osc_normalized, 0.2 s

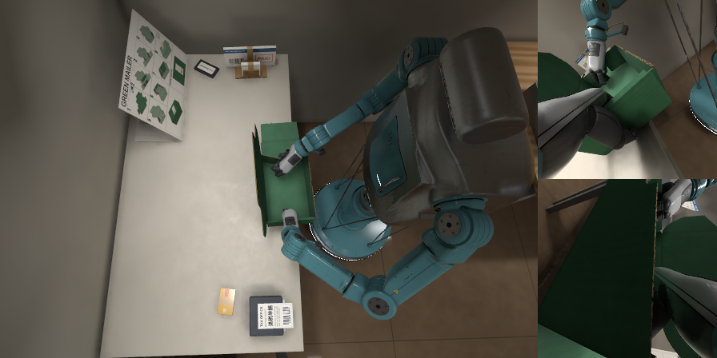R 453 -97 22, 54 -30 -78, 49 87 1, 5, tips 13 30 106, 23 53 107, 6 48 66. L 406 140 16, 0 -1 -100, -10 99 -1, 6, tips 15 -38 123, 21 -58 124, 4 -61 123. Base. Camera 520 364 1218, -3 -32 -95, -100 2 3

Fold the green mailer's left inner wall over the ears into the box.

[-0.007, -0.001, 0.181, 0.000, 0.000, 0.000, 0.56, 0.013, -0.044, 0.004, -0.014, 0.049, 0.004, 0.000, -0.016, 0.024, -0.003, -0.003, -0.036, 0.015, 0.002, 0.000, 1.00, 0.003, 0.002, 0.006, 0.000, 0.000, 0.000, 0.000, 0.006, -0.002, 0.000, 0.000, 0.000]
